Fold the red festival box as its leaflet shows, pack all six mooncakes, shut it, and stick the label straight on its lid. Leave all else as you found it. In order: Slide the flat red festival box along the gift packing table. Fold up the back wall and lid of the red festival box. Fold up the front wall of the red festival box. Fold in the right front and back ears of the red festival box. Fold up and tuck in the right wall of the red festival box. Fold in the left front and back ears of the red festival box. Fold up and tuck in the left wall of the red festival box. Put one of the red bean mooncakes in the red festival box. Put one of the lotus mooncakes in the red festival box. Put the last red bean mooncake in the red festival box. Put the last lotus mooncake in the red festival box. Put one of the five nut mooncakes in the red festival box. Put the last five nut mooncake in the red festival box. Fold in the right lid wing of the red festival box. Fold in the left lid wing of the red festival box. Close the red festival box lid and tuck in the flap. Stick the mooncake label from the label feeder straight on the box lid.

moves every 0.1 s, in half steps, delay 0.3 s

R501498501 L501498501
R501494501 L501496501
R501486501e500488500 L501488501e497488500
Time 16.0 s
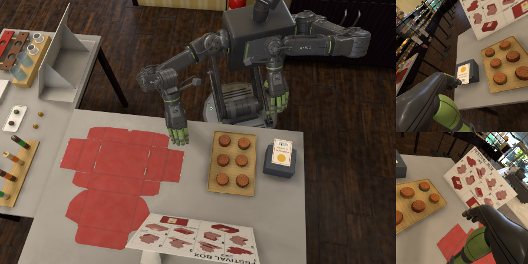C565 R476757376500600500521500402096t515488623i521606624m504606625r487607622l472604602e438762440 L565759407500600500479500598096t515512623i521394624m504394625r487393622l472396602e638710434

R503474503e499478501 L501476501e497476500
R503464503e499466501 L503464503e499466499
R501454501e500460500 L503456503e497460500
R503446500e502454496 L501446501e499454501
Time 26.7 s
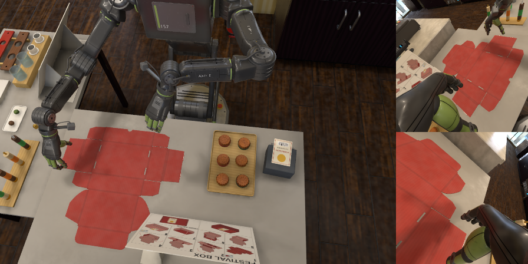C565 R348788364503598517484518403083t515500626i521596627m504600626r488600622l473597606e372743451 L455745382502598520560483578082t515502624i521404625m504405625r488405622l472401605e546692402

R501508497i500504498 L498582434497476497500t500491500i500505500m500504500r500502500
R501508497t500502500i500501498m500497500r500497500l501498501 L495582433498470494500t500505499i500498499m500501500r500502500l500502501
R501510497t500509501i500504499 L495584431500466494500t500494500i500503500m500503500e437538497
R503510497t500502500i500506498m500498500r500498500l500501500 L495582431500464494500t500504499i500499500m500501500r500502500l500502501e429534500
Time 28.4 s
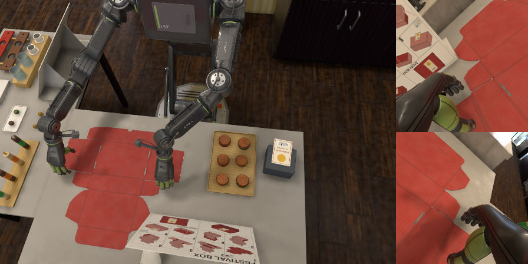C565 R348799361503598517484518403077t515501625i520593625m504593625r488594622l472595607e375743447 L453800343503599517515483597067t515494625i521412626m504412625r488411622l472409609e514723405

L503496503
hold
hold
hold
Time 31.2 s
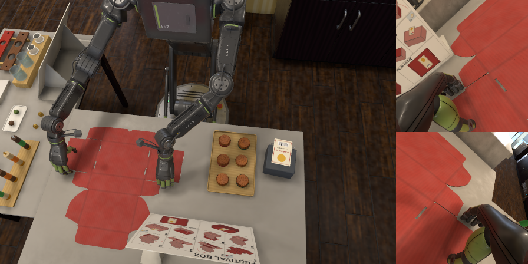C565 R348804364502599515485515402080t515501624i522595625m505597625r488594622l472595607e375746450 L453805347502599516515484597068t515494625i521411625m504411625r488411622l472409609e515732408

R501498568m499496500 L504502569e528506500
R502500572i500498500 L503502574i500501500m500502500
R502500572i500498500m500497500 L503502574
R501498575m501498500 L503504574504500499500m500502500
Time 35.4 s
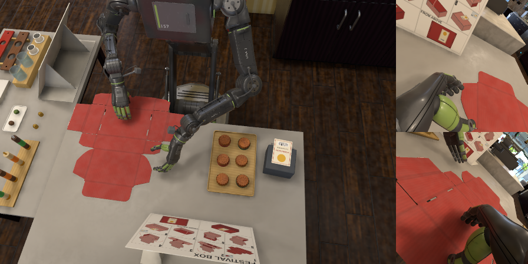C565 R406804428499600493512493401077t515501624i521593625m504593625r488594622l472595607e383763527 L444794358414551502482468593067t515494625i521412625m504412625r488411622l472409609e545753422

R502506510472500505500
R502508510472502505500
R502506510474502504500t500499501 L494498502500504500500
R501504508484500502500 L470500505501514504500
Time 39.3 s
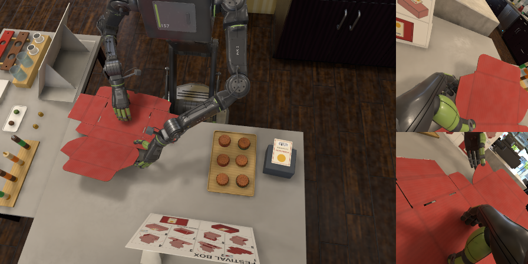C565 R406805426500600497512497401076t515501625i521593625m504590625r488594622l472595607e383764524 L423785365420553528509464593068t515494625i521410625m504412625r488411622l472409609e530738409

L495460575474484504500i501511502e507548534
Rm502515501 L497478537486490503500i501509501
Rm501514501 L500496506496498501500i500499500
R503530503t500498501 L500504496
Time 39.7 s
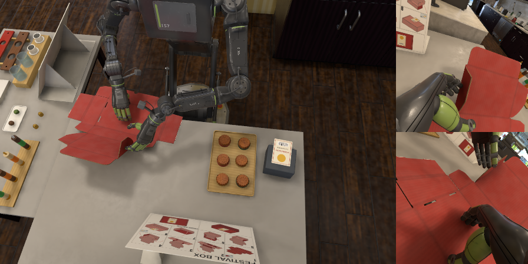C565 R406805426500600498512498401076t515501624i521593625m504590625r488594622l472595607e383764524 L418775380420558514503481598069t515494625i521408625m504412625r488411622l472409609e532745414

Li499496500
Rt500497501m501514501
hold
hold
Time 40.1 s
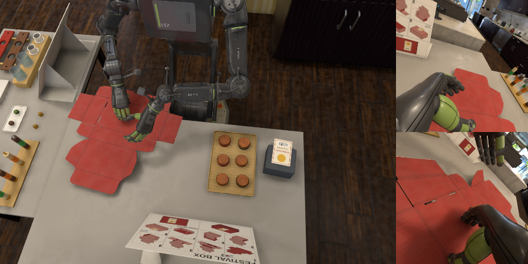C565 R406805427500600499512499401075t515502624i521593625m504592625r488594622l472595607e382764524 L418772385418557506499488599066t515494625i522414626m504412625r488412622l472409609e533748416

Rt500496499 L500502494
Rm501515500 L499504492
L500502494
Rm501516500
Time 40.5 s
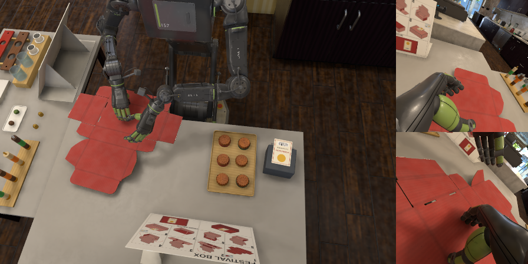C565 R406805427500600499512499401075t515503625i521593625m504592626r488594622l472595607e382764524 L418772385418557507499487599067t515494625i521412626m504412625r488412622l472409609e533748416

Rt500496499
hold
R501522508506500500500t501495500m501516500 L504500494
R498502511506502500500t501495500 L514502486503498501500
R487488522502508499500t500493500i500503500m500517500r500503500l500502499 L522502480505496502500
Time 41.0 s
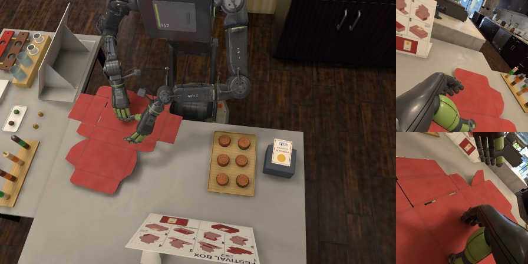C565 R406805427500600499512499401076t515502624i521593625m504593625r488594622l472595607e382764523 L418773384418557507499487599067t515494625i521412626m504412625r488412622l472409609e533748416

R467480541494518500500t500499500 L527502481505496502500
R452478564487524501500t499498500i500506500m499496500r500505500l500504498 L526502485503496501500
R446480577484528502500i500504500m499490500 L527502487503496501500
R443482578484530502500t500496500i500504500m500493500r500505500l500504498 L526506485504496500500
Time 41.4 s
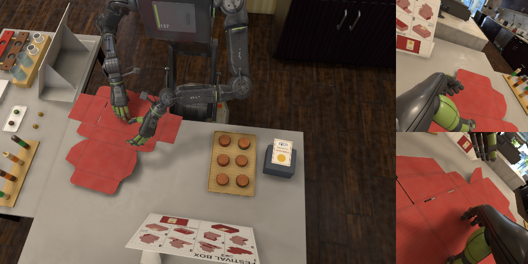C565 R403804430500600499507499400092t515495624i521594625m505610625r488595622l472596606e382762526 L421774381418556507498485599067t515494625i521412626m504412625r488412622l472409609e535748416

R442484576484532504500i500503500r500504500l500502499 L524514480505496502500e516494498
R447492568486528503500t500497500i500504500m500501501r500504500l500502499 L524520473505494502500
R460506557488522503500m500501500l500502499 L522520474507494502500
R474522538493516503500t500499500 L523520476507494502500
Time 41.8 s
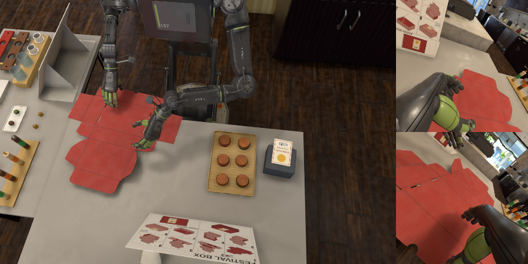C565 R391800446498599488486488402094t515492624i521600625m504602625r488601622l472600604e389751548 L426775378417556506495482598067t515494625i521412626m504412625r488412622l472409609e539748417

R489536517 L523520476505494502500
R496534500 L523520476505494502500
R493520483500498500500 L521518477507496502500
R488506475500496500500 L523520476506496500500
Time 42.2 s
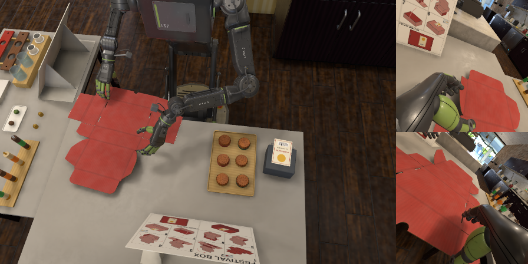C565 R383803456494598481472480406096t515490624i521604625m504603625r488604622l472602603e402742561 L431780372416554505491477597067t515494625i521412626m504412625r488412622l472409609e541747417

R482500477500492500500 L523520476504494500500
R479498478500490500500 L521520477505494502500
R479500480500490500500 L514520480505496502500
R479500480500490500500 L509522484504496500500
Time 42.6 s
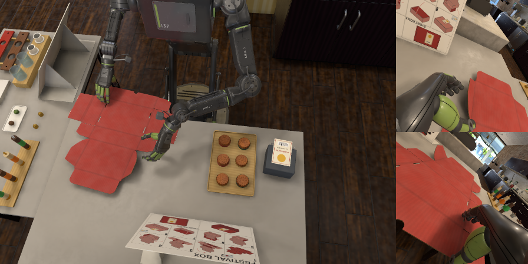C565 R381807452495598481474480405096t515490624i521604625m504603625r488604622l472602603e400745558 L435784367416553504488473596067t515494625i521412626m504412625r488412622l472409609e543747417

R479500480500490500500 L506522487504496500500
R483488485500490500500 L506524487503496501500
R494466496 L506524487503496501500e493502498
R509456501500496500500t500503501i500497501m500498500r500497500l500498501 L505518490503496501500
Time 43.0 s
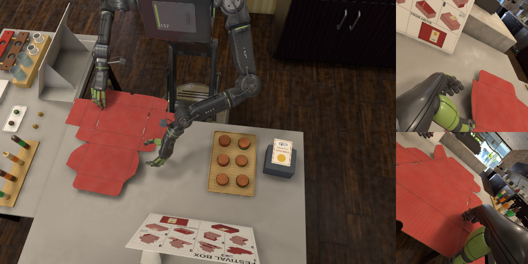C565 R376807448496598481482481404096t515490624i521604625m504603625r488604622l472602603e388744554 L437789363415552503485469594067t515494625i521412626m504412625r488412622l472409609e543748418

R522460491504494500500t500512503i500493502m500496501
R537476475509490501500t500503500i500496500m500496500r500497500l499500500
R551490454513484499500t500499500i500498500m500495500r500495500l500495503
R562500444516480498500t500495499i500492499m500489500r500488500
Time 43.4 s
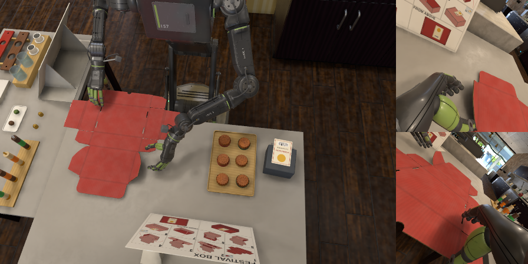C565 R376801446497598481486481403096t515491624i521602625m504602625r488602622l472601604e381739553 L438794360414552502483467593067t515494625i521412626m504412625r488412622l472409609e542749418

R565504440516478498500i500490499m500488500r500488500l501495503 L502500499
R565504440516478498500t500499500i500491499m500488500r500488500l501492503
R567504440517478500500i500490500m500490500r500495500l500490503
R556502452513482499500t500512502i500496501m500499500r500496500l500493501
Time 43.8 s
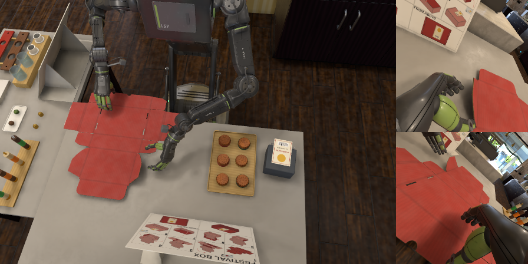C565 R387799437500600491498491400085t515492624i521593626m504593625r488592622l472597606e373744542 L438794360415552502482467593067t515494625i521412626m504412625r488412622l472409609e542749418

R529498476t500503500i500497500m500497500r500497500l499500500
Rt500509500i500497500r500496500l499502499
Rt500506499m500497500l499502498
Rt500509499i500498500
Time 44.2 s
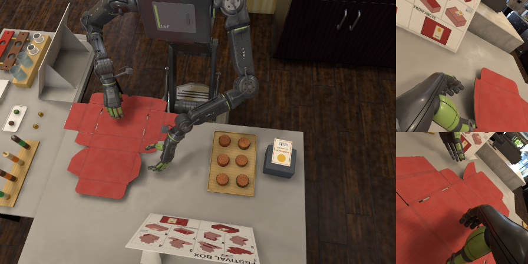C565 R399801426500600502512502401070t515498626i521583626m504584625r488584622l473583611e367753521 L438794360414552502483467593067t515494625i521412626m504412625r488412622l472409609e542749418

Rt500508499
Rt500504500i500497500m500498500l500499500
R504498499t501518499i500490499m500494499l500498500 L501496504
Rt500504500i500499500m500499500
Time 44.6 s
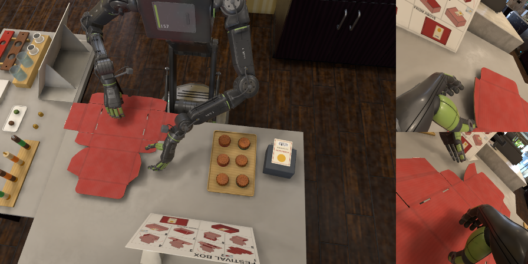C565 R399800426501600502512502401059t515507625i521580626m504581625r488581622l473585609e367754520 L438794360415552502482467593067t515494625i521412626m504412625r488412622l472409609e542749418

Ri500504500m500502500
hold
hold
R505508496496500501500 L506498510512512504500t500502500i500498500m500498500r500498500l500499499
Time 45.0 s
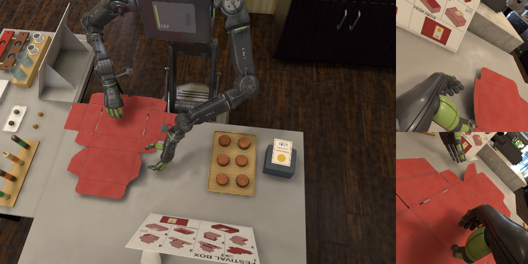C565 R399801425501600502512502401044t515517624i521576625m504578625r488581622l473583609e367754519 L438794360415552502482467593067t515494625i521412626m504412625r488412622l472409609e542749418

R510516492493500503500 L510496520522520506500t500506500i500495500m500495500r500495500l500496498
R510520492 L505492517519516505500r500495500
R507518497496500500500 L493494516511510502500m500496500r500496500
R503510503487500501500 L490494513
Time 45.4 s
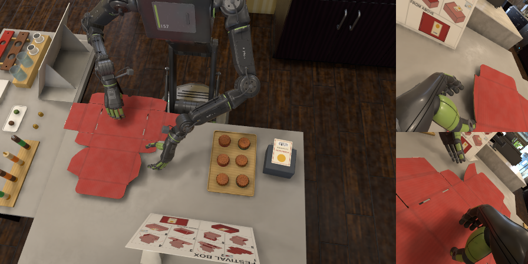C565 R399802425500600500512500401052t515514624i521580625m504580625r488581622l473583609e368755520 L439794362414550510488462592070t515495625i521411626m504411625r488410622l472410609e543747417

R502504510480502504500 Li500499500l499495498
R503502512476502505500
R502502510476500505500 Lt500501500i500498500m500499500r500499500
R502502510476500505500 Ll500497499
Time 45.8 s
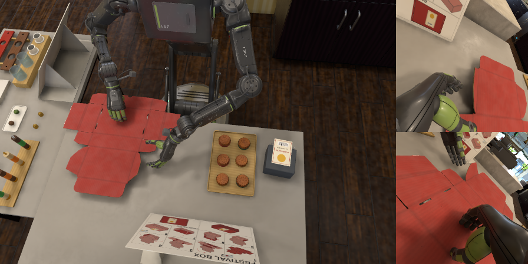C565 R400805424499600493512493401052t515513624i521580625m504580625r488581622l473583609e371757522 L437793365414548519494455589079t515500625i521407626m504406625r488406622l473409608e543742413

R502502510478500504500 L501498502
R501502508486500503500t500498500
hold
hold
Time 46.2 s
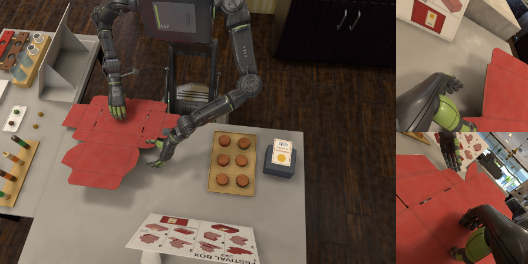C565 R401805425496597476512477403051t515515624i521580625m504580625r488581622l473583609e377756531 L437793365414548519494455589081t515501625i521405626m504405625r488405622l472405607e543742413

Rt500497501 L476498505501506504500
L450498509500510506500
Rt500496501 L437498510500510506500e446492489
R501502502 L439500509500510506500
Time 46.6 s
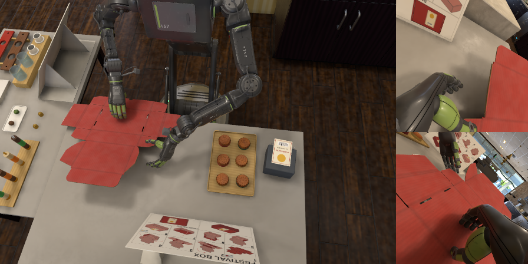C565 R400805425495596472512473405051t515515624i521580625m504580625r488581622l473583609e380756535 L437793365414547519495455589081t515501625i521405626m504405625r488405622l472404607e543742413

L441496508500510506500
R501502502502500499500t500495499i500502500m500502500r500502500l500502500 L446498510500510504500
R502502499507500497500 L468498506
R503502497516500496500t499493499i500504500m500504500r500504500l500504500 L490498502
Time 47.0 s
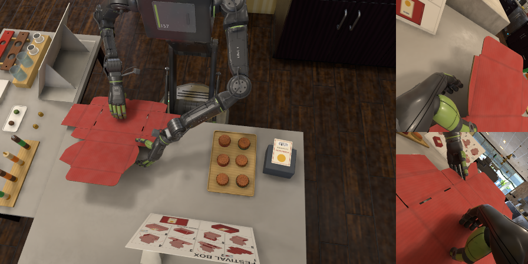C565 R400805425495596472512473405052t515513625i521580625m504580625r488581622l473583609e380756534 L423793368414543527505454589081t515501625i521405626m504405625r488405622l472404607e533741411

R503502497520500496500t500493500l500502500
R502502499520500496500t500490500i500505500m500506500r500504500l500504500 L503496501t500501500i500499500
R501504504518500497500t501490500 L502494499t500496500i500501500m500501500r500505500l500504502
R503504507516500498500t501490500i500506500m500508501r500505500l500504499 L502490499497502499500t500488501i500506501m500504500
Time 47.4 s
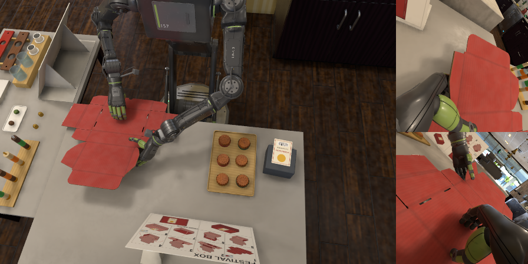C565 R401805424497598479512480403057t514511624i521583625m504583625r488584622l472587609e377756531 L417793369414542530508454589081t515501625i521405626m504405625r488405622l472404607e526740411

R503506512516500498500i500506500m500508501 L501488497496502500500t501477500i500511501m500506500
R501506514516500498500t500496500i500508500m500510501r500506500l500504498 L500486496493502498500t501478500i500512501m500506500r500501500
R501508519514500499500t500501500i500504500 L500484496493502498500t501491500i500505500m500502500
R502508521514500499500t500503500i500501500m500506501 L500482500493502498500t499515499i501496498
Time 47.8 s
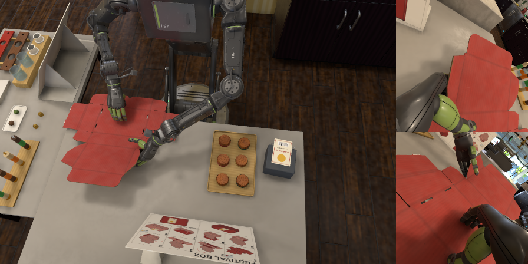C565 R400805425499600491511491401074t515500624i521589625m504589625r488589622l472591609e373756525 L417792368414542530509455589071t515494625i520408626m504408625r488409622l472407608e526740411

R502510516l500501500 L498470511489498494500
R502510510508500499500i500499500m501499501 L497454520485492489500t499510499i502499499m500503500r500504500l500502501
Rm501497501 L499446530479488489500t500503500i502500500m500501500r500502500e517508504
Rm501495501 L500446539475484491500t500501500
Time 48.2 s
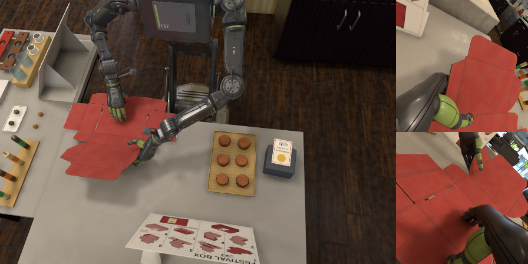C565 R400805428500600498511498401082t515500624i521594625m503599625r488593622l472594607e371755524 L417789368416546528509459591061t515487625i520411625m504411625r488409622l472408608e526739410

Rm501494502 L501450547472482494500i501501500
Rm501493502 L501454553471482496500i501502500
Rm501492503 L502466542477486501500i500503500
Rm501491503 L500482522i500504501
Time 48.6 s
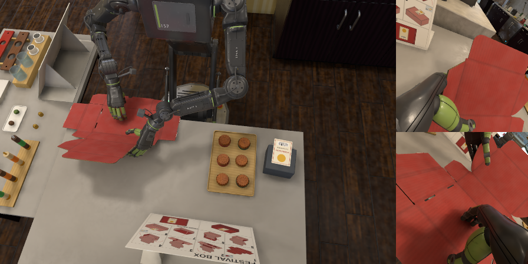C565 R400805428500600498511498401080t515500624i521593625m503599624r488593622l472594607e370755524 L417779373418555512496474597069t515494625i521409625m504412625r488412622l472410609e530741411

Rm502490502
L500498504i501504501
Rm502489501 Li501504500
R503518512m501488501
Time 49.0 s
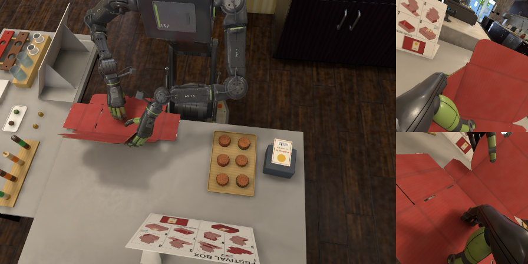C565 R400805428500600498511498401080t515500624i521593625m503598625r488593622l472594607e371755524 L418773379417556498488487598069t515495625i521410625m504412625r488412622l472410609e530747415

R503522512
R503524512m501489501
R502524510m501492502
R503526512
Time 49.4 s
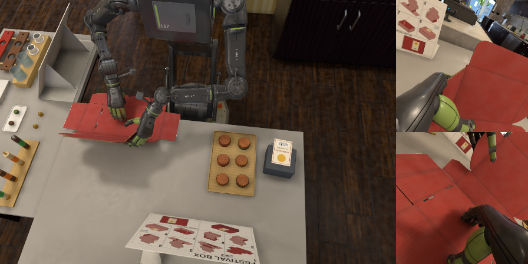C565 R400805428500600498511498401077t515500624i521593625m504593625r488593622l472594607e371755524 L417773379417556498488486598068t515495625i521412625m504412625r488412622l472410609e530747416

R503528512
Rt499503501m500493502
R501528514m500494503 Li500502501
hold
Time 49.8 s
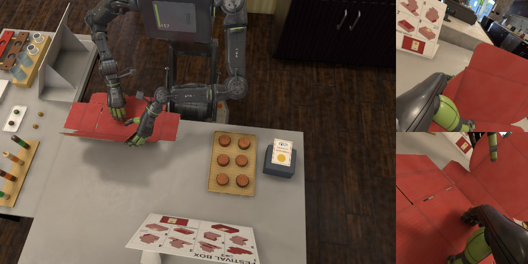C565 R400805427500600497511497401078t515499624i521593625m504591625r488593622l472594607e371755524 L417773380417556498489486598067t515495625i521412625m504412625r488412622l472410609e530747416

Rt500504501m501495503
hold
R503530512t500504500 L501498497 B500500499
R507530506513498499500t500502500m500498501 L507498495500498500500i500502500 B499499497
R512530502513496499500t500506500i500497500m500499500 L513500490 B498498494
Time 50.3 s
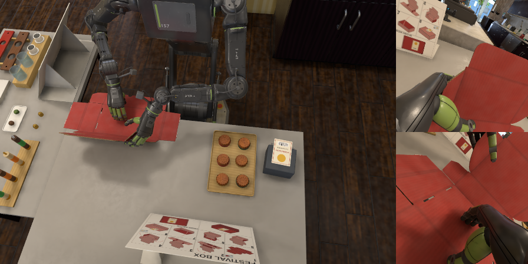C565 R400805427500600497511497401078t515499625i521593625m504591625r488593622l472594607e371755524 L418773380417556498489487598068t515495625i521412626m504412625r488412622l472410609e530747416

R516530496510496498500t500511501i500494500m500498500 L520500486500496500500e516494496 B497496492
R520528492510496498500t501510501m501499501 L526498483499494498500e521492494 B496495489
R524528486510494498500t501508501i500495501 L530498479499494498500 B495494486
R527528482511492500500t501505501i500496501m501500502 L537500476500494500500 B494494484
